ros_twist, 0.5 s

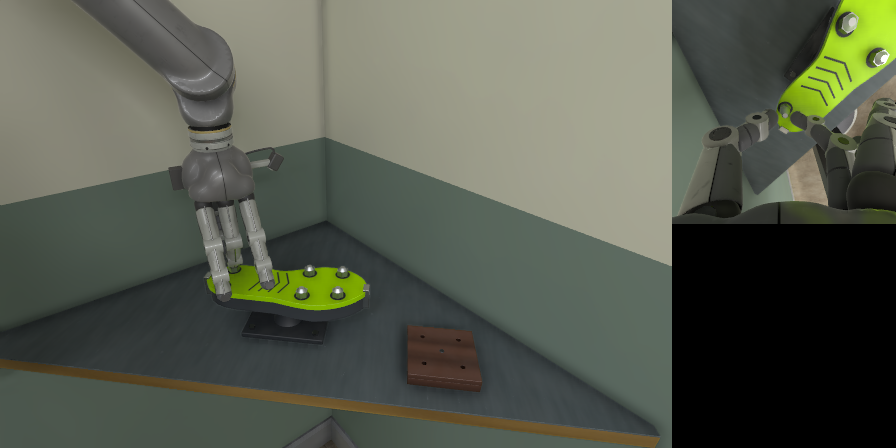R 449 281 119, 0 0 -100, -14 -99 0, 16, tips 0 -20 175, 30 117 164, 0 19 178, -30 112 167. Base. Camera 294 -289 461, 47 75 -47, 84 -54 -1

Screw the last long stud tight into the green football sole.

twist: {linear: {x: -0.031, y: -0.013, z: 0.107}, angular: {x: 0.00, y: 0.00, z: 0.00}}
gripper: {position: 0.093}
thumb: {thumb_x: 0.000, thumb_y: -0.078, thumb_z: 0.001}
index: {index_x: 0.000, index_y: 0.015, index_z: -0.013}
middle: {middle_x: 0.000, middle_y: 0.077, middle_z: 0.000}
ring: {ring_x: 0.000, ring_y: 0.025, ring_z: -0.019}
cmd_vel: {linear: {x: 0.000, y: 0.000}, angular: {z: 0.000}}
